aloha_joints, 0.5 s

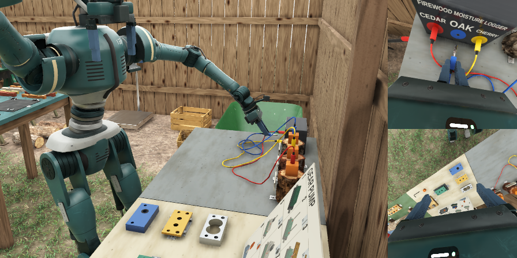R joints 142 44 -106 101 -50 104 -123, 372 -198 501, 0 0 -100, 0 100 0, 110. L joints 30 78 -60 78 -116 27 33, 470 593 55, 54 18 -82, 32 -95 1, 13. Torso joints 468. Base. Camera 1039 -828 626, -53 78 -35, 83 56 -1
[0.530, 1.366, -1.049, 1.368, -2.020, 0.477, 0.575, 0.11, 2.478, 0.769, -1.855, 1.765, -0.874, 1.810, -2.154, 1.00, 0.468, 0.000, 0.000, 0.000]

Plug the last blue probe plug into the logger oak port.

[0.544, 1.334, -1.045, 1.329, -2.007, 0.484, 0.538, 0.00, 2.478, 0.769, -1.855, 1.766, -0.874, 1.810, -2.154, 1.00, 0.468, 0.000, 0.000, 0.000]
